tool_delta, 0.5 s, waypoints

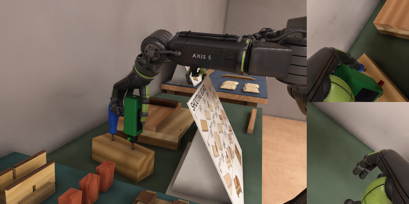R 243 267 1434, 0 100 1, -92 0 39, 47, tips 15 16 124, 24 77 125, 6 78 125, -10 40 67, -21 39 60. L -38 236 722, 1 100 -1, 63 -1 -77, 63, tips 15 -8 124, 21 -86 126, 4 -85 125, -13 -86 122, -27 -88 109. Base. Camera 408, 2 26 97, 100 -7 0

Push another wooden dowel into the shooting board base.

R500500500500500500501t500499500i500500500m500500500l500500500 L500501452500500500510t499505500i500495500m500495500r500495500l500495499 B500500500
